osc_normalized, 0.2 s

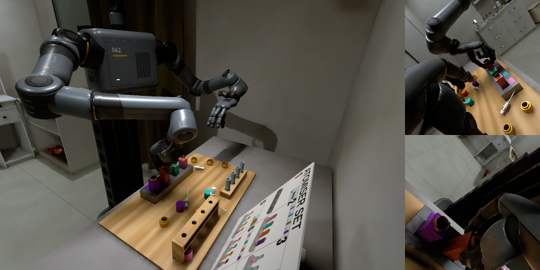R 442 -110 95, -3 18 -98, -99 -13 1, 21, tips 17 27 123, 25 64 125, 6 65 124, -14 43 56. L 447 193 181, 5 -34 -94, -12 93 -35, 96, tips 17 13 122, 29 -106 123, 6 -107 125, -18 -107 121. Camera 925 -482 493, -58 70 -40, 76 65 4

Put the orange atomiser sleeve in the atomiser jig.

[0.001, 0.001, -0.031, -0.004, -0.007, -0.014, 0.87, 0.000, 0.000, 0.000, 0.000, 0.000, 0.000, 0.000, 0.000, 0.000, 0.000, 0.000, 0.000, 0.000, 0.000, 0.000, 0.000, 0.000, 0.000, -1.00, 0.000, 0.000, 0.000, 0.000, 0.000, 0.000, 0.000, 0.000, 0.000, 0.000, 0.000, 0.000]
